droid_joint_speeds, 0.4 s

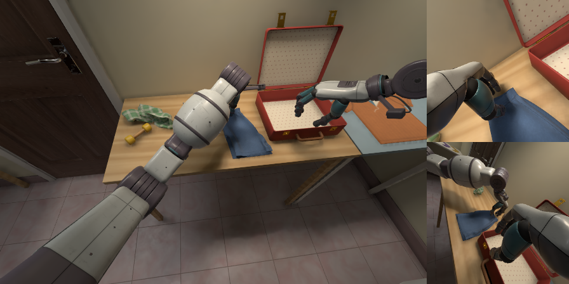R joints 21 78 3 120 95 -48 -22, 591 -373 172, 11 13 -99, 69 70 17, 44, tips 21 26 153, 30 90 155, 6 91 154. L joints 69 -1 -44 84 3 -89 45, 802 -146 38, -3 0 -100, -100 -1 3, 40, tips 22 -28 153, 30 -88 154, 6 -88 154. Torso joints 436. Base. Head -6 54. Camera 209 -8 600, 59 -6 -81, -10 -99 0

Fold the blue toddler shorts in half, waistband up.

[0.00, 0.00, 0.00, 0.00, 0.00, 0.00, 0.00, 0.62, 0.000, 0.000, 0.000, 0.000, 0.000, 0.000, 0.000, 0.000, 0.000, -0.04, 0.01, -0.02, -0.03, -0.04, 0.09, 0.02, 0.66, 0.000, 0.000, 0.000, 0.000, 0.000, 0.000, 0.000, 0.000, 0.000, 0.000, 0.000, 0.000, 0.000, 0.00, 0.00]
